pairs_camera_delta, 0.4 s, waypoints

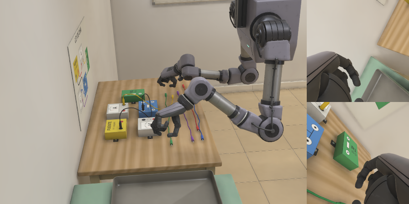R 78 -88 2151, 3 67 74, -94 -24 26, 10, tips 15 29 108, 22 64 110, 5 43 74, -11 40 66, -27 38 59. L 37 128 1404, -14 99 4, 98 15 -16, 10, tips 15 -29 108, 22 -64 109, 5 -44 74, -11 -40 66, -27 -38 59. Base. Camera 918, -6 -90 -42

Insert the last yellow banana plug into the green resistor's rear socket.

R: position x=+30 y=+13 z=+21 rotation rx=+9.9 ry=-2.4 rz=-4.3 grip=+1 thumb thumb_x=+0 thumb_y=+0 thumb_z=+0 index index_x=+0 index_y=+1 index_z=+0 middle middle_x=+0 middle_y=+0 middle_z=+1 ring ring_x=+0 ring_y=+0 ring_z=+0 little little_x=+0 little_y=+0 little_z=+0 | L: position x=+0 y=+0 z=+0 rotation rx=-0.1 ry=+0.0 rz=+0.0 grip=+1 thumb thumb_x=-1 thumb_y=+1 thumb_z=+0 index index_x=+0 index_y=-1 index_z=+0 middle middle_x=+0 middle_y=+0 middle_z=+0 ring ring_x=+0 ring_y=+0 ring_z=-1 little little_x=+0 little_y=+0 little_z=+0 | base forward=+0 left=+0 turn_left=+0.0
